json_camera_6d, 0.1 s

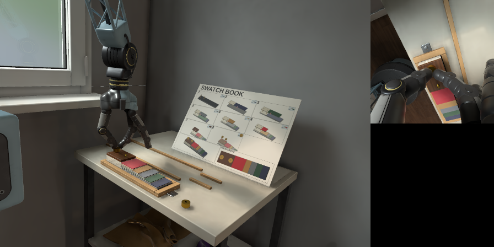R -223 61 849, -9 97 24, 90 -2 43, 0, tips 0 -11 176, 30 108 171, 0 12 178, -30 96 176. Camera 1158, 9 -97 -24
{"arm": {"position": [-0.223, 0.061, 0.849], "rotation": [-0.426, -0.256, 0.868, 0.900, -0.024, 0.435], "gripper": 0.000, "thumb": [0.000, -0.011, 0.176], "index": [0.030, 0.108, 0.171], "middle": [0.000, 0.012, 0.178], "ring": [-0.030, 0.096, 0.176]}}

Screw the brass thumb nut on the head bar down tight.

{"arm": {"position": [-0.225, 0.064, 0.848], "rotation": [0.081, -0.228, 0.970, 0.993, 0.102, -0.058], "gripper": 0.000, "thumb": [0.000, 0.012, 0.164], "index": [0.030, 0.108, 0.170], "middle": [0.000, -0.025, 0.157], "ring": [-0.030, 0.096, 0.176]}}
